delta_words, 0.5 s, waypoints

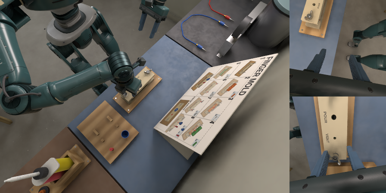R -79 578 235, 0 100 1, 86 1 -51, 44. L -3 522 501, -33 87 -37, -74 0 67, 56. Base. Camera 672, -2 94 34, 100 2 0

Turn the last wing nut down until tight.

R right 28 near 19 ccw 5 close 1 L right 0
